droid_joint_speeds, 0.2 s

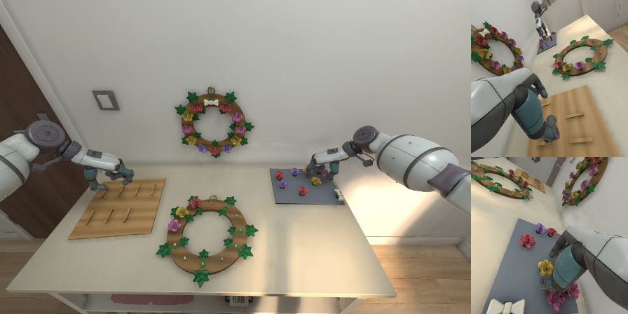R joints 85 47 -71 59 114 -63 -72, 832 -368 56, 2 6 -100, 34 94 6, 32, tips 21 21 153, 21 94 154, 9 54 93. L joints 68 65 -45 87 104 -72 -60, 694 439 143, 0 0 -100, -35 94 0, 31, tips 24 -23 135, 24 -93 136, 8 -55 93. Torso joints 491. Base. Head 0 38. Camera 195 0 669, 79 0 -62, 0 -100 0

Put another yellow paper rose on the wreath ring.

[-0.02, -0.02, -0.08, -0.06, 0.07, 0.07, -0.09, 0.73, 0.000, 0.000, 0.000, 0.000, 0.000, 0.000, 0.000, 0.000, 0.000, -0.01, 0.00, 0.00, 0.00, 0.00, 0.00, 0.00, 0.74, 0.000, 0.000, 0.000, 0.000, 0.000, 0.000, 0.000, 0.000, 0.000, 0.001, 0.000, 0.000, 0.00, 0.00, 0.00]
